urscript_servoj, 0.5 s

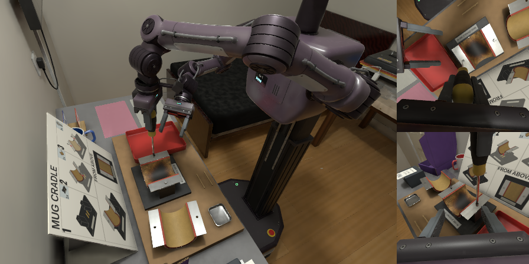R joints -14 45 -4 132 -42 -18 -131, 442 -100 168, 59 66 -46, 74 -67 -1, 70. L joints 119 -9 -117 65 -74 39 124, 524 -70 259, 0 0 -100, 63 78 0, 29. Torso joints 782. Base. Camera 666 485 735, -37 -64 -67, -90 44 8
servoj([-0.2449, 0.7871, -0.0744, 2.3081, -0.7244, -0.3110, -2.2939]) # right
rq_move(94) # right
servoj([2.0754, -0.1575, -2.0348, 1.1319, -1.2926, 0.6769, 2.1620]) # left
rq_move(188) # left
set_torso([0.782])
set_base([0.000, 0.000, 0.0000])

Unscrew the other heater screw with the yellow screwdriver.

servoj([-0.2456, 0.7874, -0.0741, 2.3089, -0.7239, -0.3114, -2.2946]) # right
servoj([2.1716, -0.1792, -2.1559, 1.1978, -1.1268, 0.7873, 1.4227]) # left
rq_move(255) # left
set_base([0.000, 0.000, 0.0001])
